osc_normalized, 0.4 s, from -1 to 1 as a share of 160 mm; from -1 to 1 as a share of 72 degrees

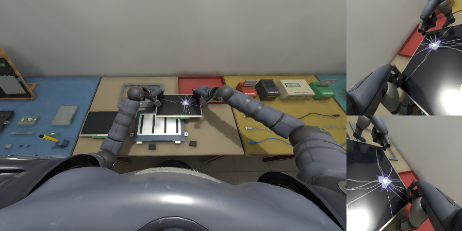R 551 -113 54, 8 5 -100, 80 60 9, 32, tips 15 15 108, 16 79 108, 6 43 74, -10 40 66, -21 39 60. L 527 131 55, 9 -4 -100, -89 44 -10, 31, tips 15 -15 108, 15 -79 109, 6 -44 74, -10 -40 66, -21 -39 60. Base. Head 5 62. Camera 114 5 649, 47 4 -88, 9 -100 0

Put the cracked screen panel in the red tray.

[0.428, -0.402, -0.001, -0.001, -0.003, -0.078, 0.37, 0.000, -0.009, 0.004, 0.000, 0.000, 0.000, 0.000, 0.000, 0.000, 0.000, 0.000, 0.000, 0.000, 0.000, 0.000, 0.423, -0.370, 0.001, 0.004, 0.004, 0.075, 0.39, 0.000, 0.000, 0.000, 0.000, 0.000, 0.000, 0.000, 0.000, 0.000, 0.000, 0.000, 0.000, 0.000, 0.000, 0.000, 0.000, 0.000, 0.000, 0.000, 0.000]
